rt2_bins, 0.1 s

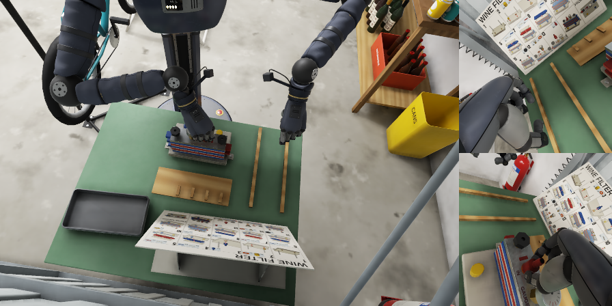R 440 14 932, 2 6 -100, 90 43 4, 8, tips 16 31 124, 15 62 125, 7 45 63, -10 43 56, -22 42 51. L 490 261 952, 0 0 -100, -94 34 0, 18, tips 17 -24 106, 17 -70 108, 7 -44 74, -10 -40 66, -21 -39 60. Camera 892 -66 1751, -41 16 -90, 21 97 8

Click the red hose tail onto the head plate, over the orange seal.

0 128 128 128 128 128 128 223 128 124 129 128 132 129 128 128 128 128 128 128 128 128 128 128 128 128 128 128 128 205 128 128 128 128 128 128 128 128 128 128 128 128 128 128 128
